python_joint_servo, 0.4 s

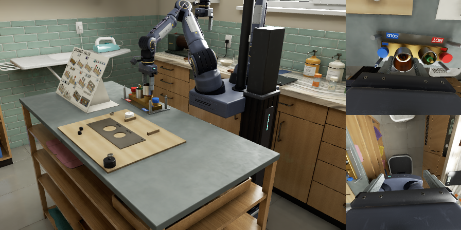R joints -42 10 -3 90 -15 92 39, 348 -81 367, 0 0 -100, 0 -100 0, 110. L joints -30 56 -107 126 56 62 -14, 256 410 112, 0 0 -100, 100 -7 0, 55. Torso joints 562. Base. Camera -947 1272 563, 70 -60 -38, -65 -76 1
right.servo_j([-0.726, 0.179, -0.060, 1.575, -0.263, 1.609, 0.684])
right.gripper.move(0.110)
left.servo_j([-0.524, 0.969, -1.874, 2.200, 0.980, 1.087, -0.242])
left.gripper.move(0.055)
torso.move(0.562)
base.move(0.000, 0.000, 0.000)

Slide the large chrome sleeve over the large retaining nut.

left.servo_j([-0.504, 0.968, -1.837, 2.210, 1.006, 1.058, -0.256])
left.gripper.move(0.045)
